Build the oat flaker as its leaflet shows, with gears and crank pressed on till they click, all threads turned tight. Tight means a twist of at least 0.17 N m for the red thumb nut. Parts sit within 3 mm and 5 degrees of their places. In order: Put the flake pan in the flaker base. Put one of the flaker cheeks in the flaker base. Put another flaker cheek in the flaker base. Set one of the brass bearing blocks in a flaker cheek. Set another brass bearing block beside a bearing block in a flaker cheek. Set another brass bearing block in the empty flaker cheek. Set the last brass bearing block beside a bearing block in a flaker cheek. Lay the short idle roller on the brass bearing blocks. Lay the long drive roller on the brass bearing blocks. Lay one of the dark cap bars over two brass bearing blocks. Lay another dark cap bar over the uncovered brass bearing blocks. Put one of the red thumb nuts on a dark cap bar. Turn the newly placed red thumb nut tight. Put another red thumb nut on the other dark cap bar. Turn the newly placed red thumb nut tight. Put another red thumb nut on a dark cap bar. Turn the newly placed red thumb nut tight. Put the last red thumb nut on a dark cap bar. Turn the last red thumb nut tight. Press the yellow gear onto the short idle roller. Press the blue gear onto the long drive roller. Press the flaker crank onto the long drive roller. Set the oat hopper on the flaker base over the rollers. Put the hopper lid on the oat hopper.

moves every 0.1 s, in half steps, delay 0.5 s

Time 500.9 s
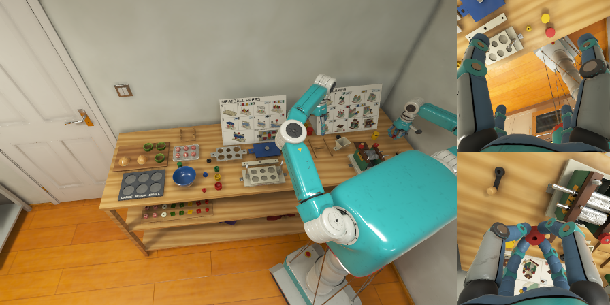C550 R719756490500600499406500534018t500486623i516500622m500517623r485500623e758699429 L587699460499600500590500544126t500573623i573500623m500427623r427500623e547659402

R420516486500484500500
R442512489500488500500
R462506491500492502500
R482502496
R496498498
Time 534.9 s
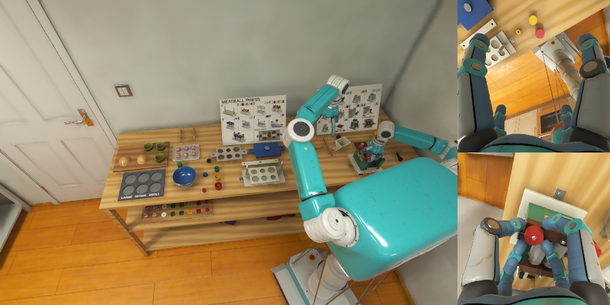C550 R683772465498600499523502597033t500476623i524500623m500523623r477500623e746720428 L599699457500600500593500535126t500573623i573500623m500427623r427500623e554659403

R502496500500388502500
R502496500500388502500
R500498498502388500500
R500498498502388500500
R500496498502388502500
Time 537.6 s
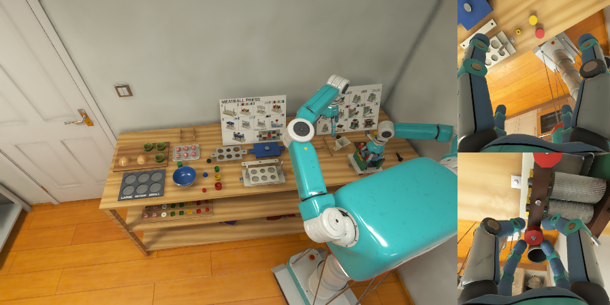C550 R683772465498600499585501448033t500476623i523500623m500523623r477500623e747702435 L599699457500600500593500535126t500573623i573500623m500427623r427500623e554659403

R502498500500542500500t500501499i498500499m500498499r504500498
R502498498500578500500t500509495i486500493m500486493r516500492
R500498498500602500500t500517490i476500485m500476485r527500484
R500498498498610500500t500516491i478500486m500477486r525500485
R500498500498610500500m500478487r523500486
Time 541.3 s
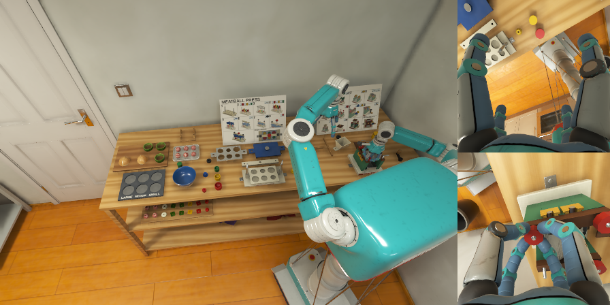C550 R683772465498600499578502562018t500484622i516500623m500516622r484500623e745724427 L599700457500600500593500535126t500573623i573500623m500427623r427500623e554659403

Rt500495501i506500500m500506501
hold
hold
hold
hold
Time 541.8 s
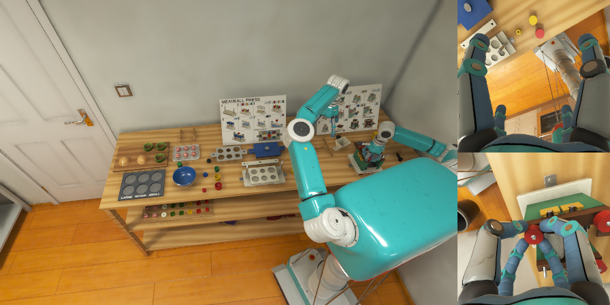C550 R683772465498600499579502562027t500479622i520500623m500520622r481500623e745724427 L599699457500600500593500535126t500573623i573500623m500427623r427500623e554659403

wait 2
R500494498
R500490498
R500480498
R502466498
R502460500
R500466500
R500476498
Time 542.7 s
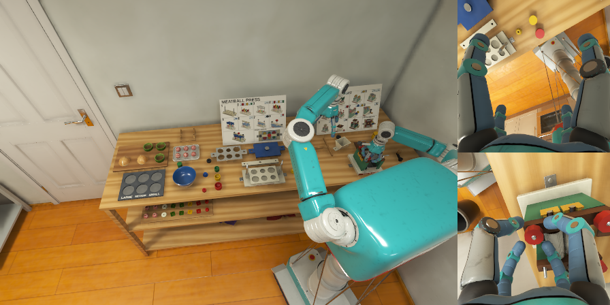C550 R683772465498600499579502561038t500474623i526500623m500525623r474500623e745724427 L599699457500600500593500535126t500573623i573500623m500427623r427500623e554659403

hold
hold
hold
R504482502500502500500
R509466507500504498500e507468512
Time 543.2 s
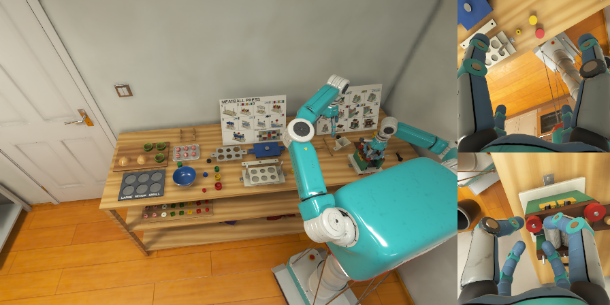C550 R683765465498600500579502562038t500474623i526500623m500525623r474500623e746721428 L599699457500600500593500535126t500573623i573500623m500427623r427500623e554659403

R519448521500506498500e513448515
R528438532500510498500e513446513
R528444532502510498500e511448511
R524456524502508498500e511454507
R513474511e506472504
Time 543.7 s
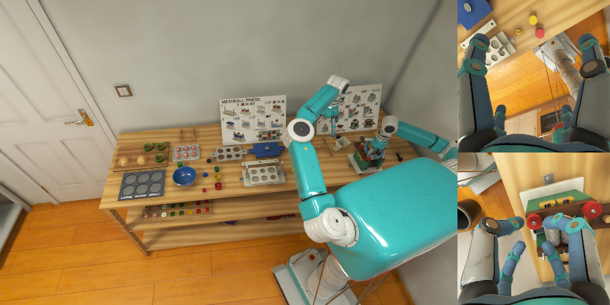C550 R683762465498600499579502561038t500474623i526500623m500525623r474500623e746720429 L599699457500600500593500535126t500573623i573500623m500427623r427500623e554659403

Re502490502
hold
hold
hold
B500500503
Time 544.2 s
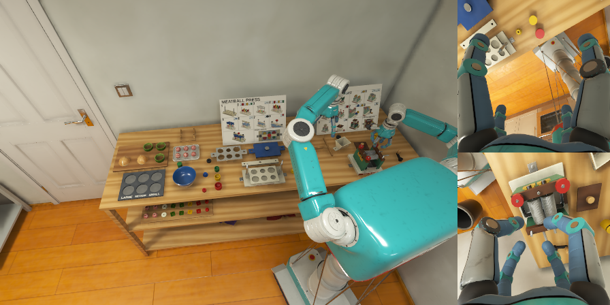C550 R689749472500600500584500555038t500474623i526500623m500525623r474500623e749706432 L599700457500600500593500535126t500573623i573500623m500427623r427500623e554659403

B499500510
B499500519
B499500526
L498496496 B498501532
R500498500 L498498498 B497502538
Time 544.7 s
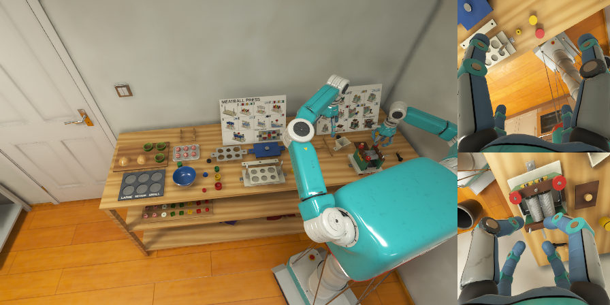C550 R690748473500600500584500555038t500474623i526500623m500525623r474500623e749705432 L599699457500600500593500535126t500573623i573500623m500427623r427500623e554659403

B497504545
R498498500 B497505551
B497506557
L498498500 B497508563
B496509569
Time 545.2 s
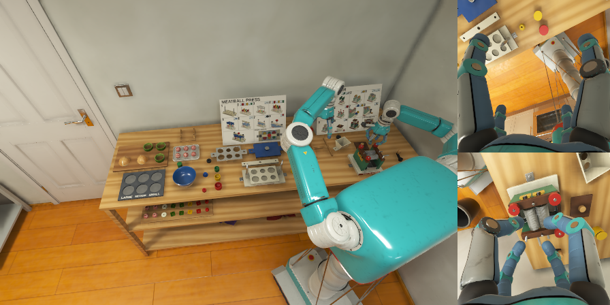C550 R682748476500600500580500560038t500474623i526500623m500525623r474500623e744705440 L592699454500600500591500542126t500573623i573500623m500427623r427500623e551659397

B496512574
B497514580
R496498501 L498498499 B498515584
B497517587
B497519588
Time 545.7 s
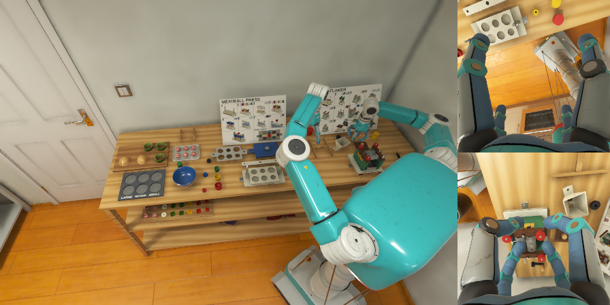C550 R659748482500600500567500574038t500474623i526500623m500525623r474500623e727705459 L575699444499600500581500558126t500573623i573500623m500427623r427500623e545659381

B497522587
L498498499 B497525585
R498498499 B496528584
B496530584
B496533583
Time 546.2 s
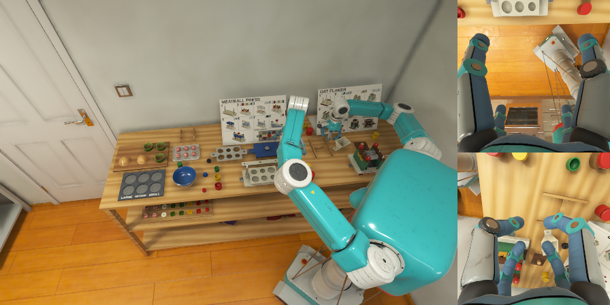C550 R623748484500600500544500590038t500474623i526500623m500525623r474500623e695705480 L553699424500600500563500578126t500573623i573500623m500427623r427500623e542659355

B496536577
B495539571
B495542567
B495544568
B495547562
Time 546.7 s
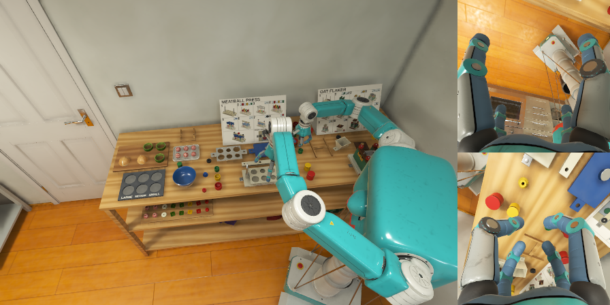C550 R582748475500600500514500599038t500474623i526500623m500525623r474500623e651705493 L534699396500600500535500594126t500573623i573500623m500427623r427500623e545659326

R499498498 B495549556
B494551552
B495554542
B494556542
B495557537
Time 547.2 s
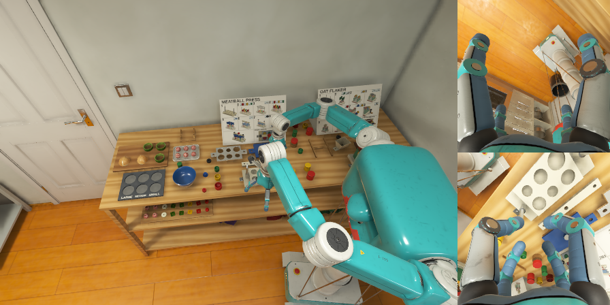C550 R548748456500600500485500599038t500474623i526500623m500525623r474500623e608705493 L525699366500600500506501600126t500573623i573500623m500427623r427500623e555659303

R503498501 B495559536
B496559537
B497560534
R504496499 B499561530
hold
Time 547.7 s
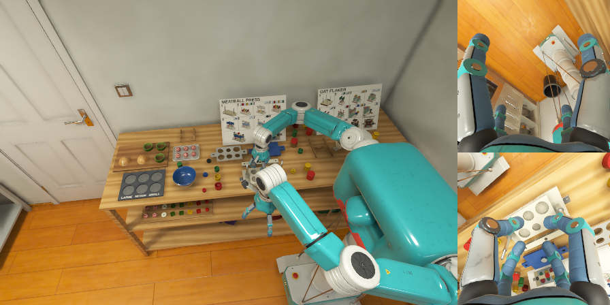C550 R528748438500600500466500594038t500474623i526500623m500525623r474500623e581705487 L522699346500600500487500599126t500573623i573500623m500427623r427500623e565659290

L502496501 B508563513
B520563503
R496498499 L495500497 B535562479
R492502501 B546561468
R495502505500502498500 B555559463
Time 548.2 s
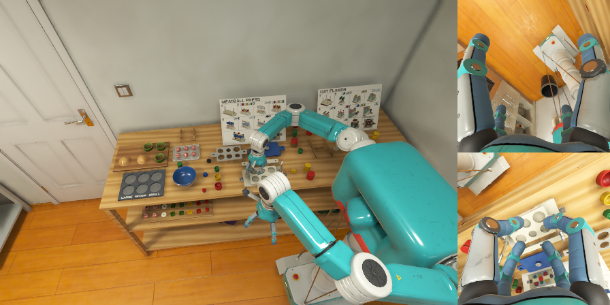C550 R523748431500600500460500591038t500474623i526500623m500525623r474500623e572705483 L524700339500600500480500598126t500573623i573500623m500427623r427500623e571659286

R502498502 B562557459
L506496499 B566555457
B568553457
B567552457
B563550457
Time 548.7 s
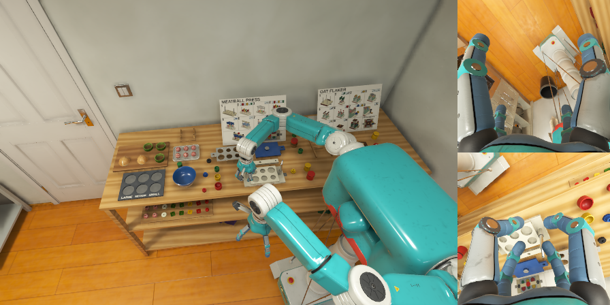C550 R508748421500600500454500589038t500474623i526500623m500525623r474500623e554705476 L514699329500600500474500597126t500573623i573500623m500427623r427500623e563659279

B556548460
B547547463
R505496503 B536546466
L505496503 B524546468
hold
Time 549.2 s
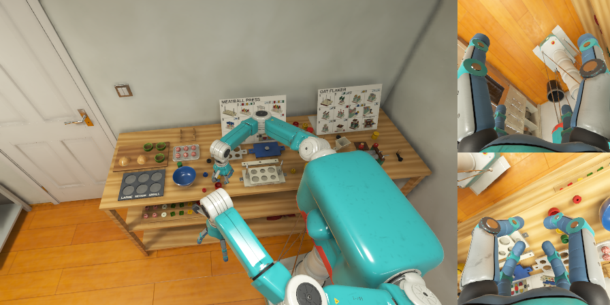C550 R480749419501600500460500591038t500474623i526500623m500525623r474500623e529705472 L481700327500600500479500598126t500573623i573500623m500427623r427500623e529659274

hold
hold
R499498498 L501496497
hold
L496500495
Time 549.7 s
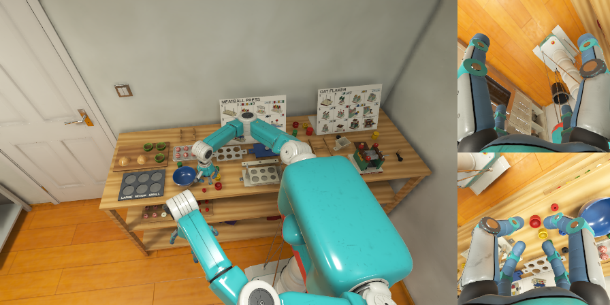C550 R464749419501600500463500593038t500474623i526500623m500525623r474500623e515705470 L462700326500600500483500598126t500573623i573500623m500427623r427500623e507659272

hold
hold
hold
hold
R498496501500496500500 B500500500
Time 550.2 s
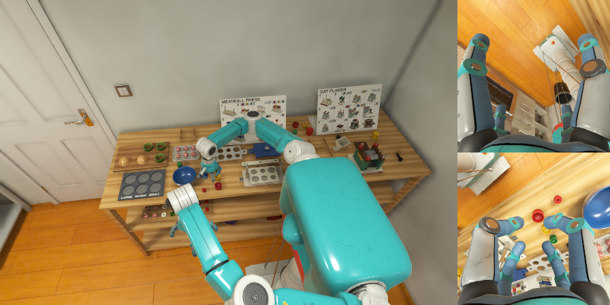C550 R467749422500600500467500594038t500474623i526500623m500525623r474500623e520705472 L461700330500600500487500599126t500573623i573500623m500427623r427500623e504659275

R501492504500488500500 L505496503
R499496504500474500500
R492506507500460500500
R484522509500442500500
R483534514500430500500
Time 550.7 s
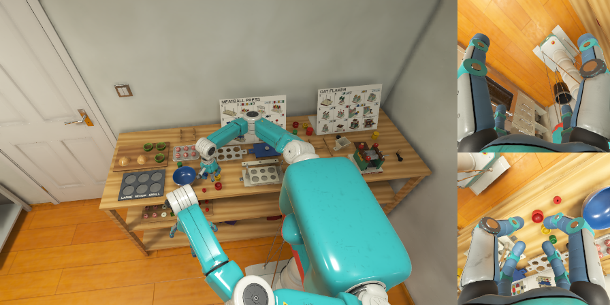C550 R467749423500600500467500594038t500474623i526500623m500525623r474500623e520705472 L461700331500600500487500599126t500573623i573500623m500427623r427500623e504659275

R485538513499426498500
R483538514500424500500
R481536512500424500500
R483538514499424498500
R483538514500424500500
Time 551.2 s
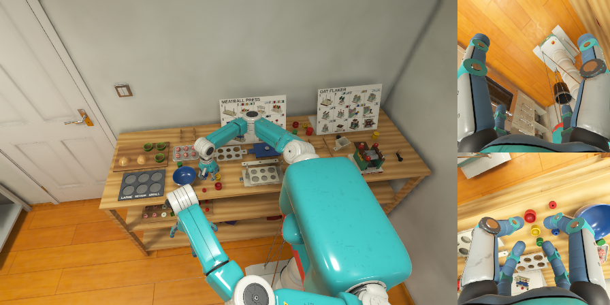C550 R465750424500600500439500580038t500474623i526500623m500525623r474500623e520705471 L461699331500600500487500599126t500573623i573500623m500427623r427500623e504659275

R483538514500422500500
R483538512500422500500
R481538512498424501500
R481538512500424500500
R483538514500424500500
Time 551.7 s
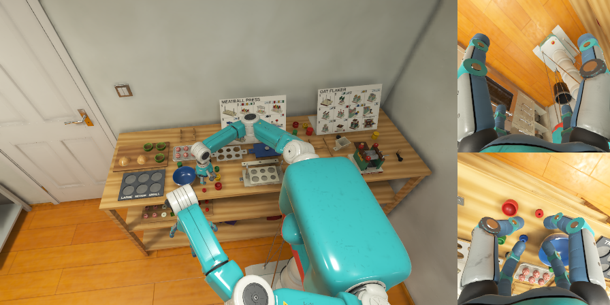C550 R460762428501600500402501521038t500474623i526500623m500525623r474500623e519708470 L461699331500600500487500599126t500573623i573500623m500427623r427500623e504659275

R485538511500426500500
R486540510500432500500
R488538510500446500500
R492534507500462500500
R497526503500480500500
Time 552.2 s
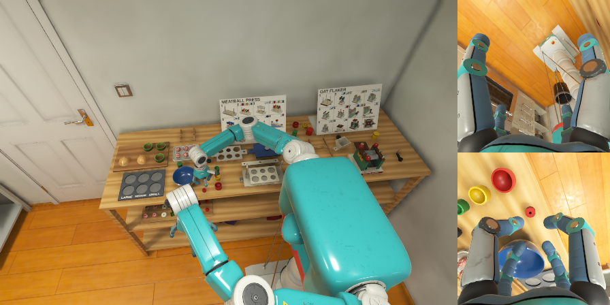C550 R454773431500600500413500451038t500474623i526500623m500525623r474500623e517711467 L461699331500600500487500599126t500573623i573500623m500427623r427500623e504659275

R501518502
R503508501500498500500
hold
hold
R504506499
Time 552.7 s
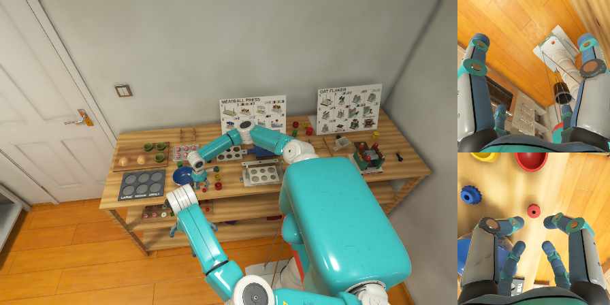C550 R450784434500600500452500412038t500474623i526500623m500525623r474500623e514715464 L461699331500600500487500599126t500573623i573500623m500427623r427500623e504659275

R506518500
R510532499
R510538499
R508538498
R504532501
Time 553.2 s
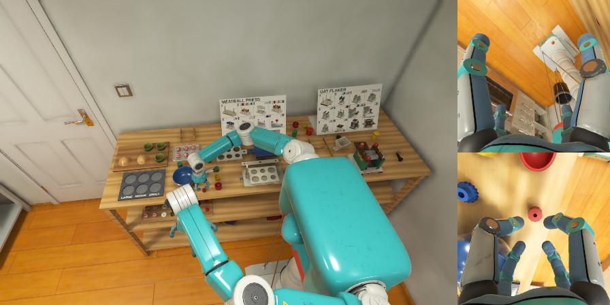C550 R450787434500600500455500411038t500474623i526500623m500525623r474500623e514716463 L461699331500600500487500599126t500573623i573500623m500427623r427500623e504659275

R503520501
R500510500
hold
R502498499
hold
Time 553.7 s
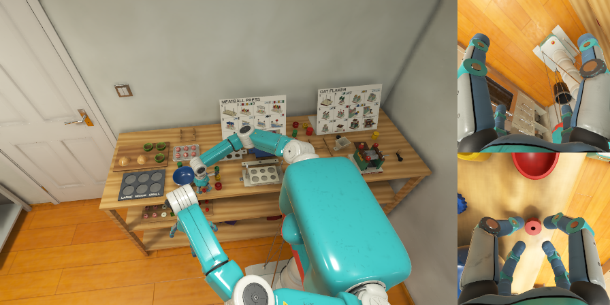C550 R451796434500600500455500411038t500474623i526500623m500525623r474500623e515720462 L461699331500600500487500599126t500573623i573500623m500427623r427500623e504659275

hold
Rt500504500i497500500m500495500r504500500
Rt500505500i496500501r505500500
Rt500505500m500494500r505500500
Rt500505500i495500500m500494500r505500500
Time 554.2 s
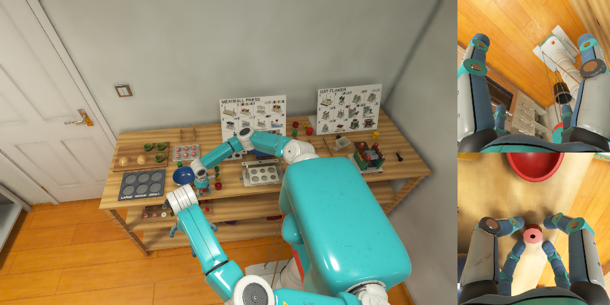C550 R451799434500600500455500411038t500474623i526500623m500525623r474500623e515722461 L461699331500600500487500599126t500573623i573500623m500427623r427500623e504659275

Rt500505500i494500500m500494500r505500500
Rt500505500i494500500m500494500r505500500
Rt500505500i494500500m500494500r506500500
Rt500500499i494500500m500499500r506500500
Rt500502499i498500499m500496498r502500499
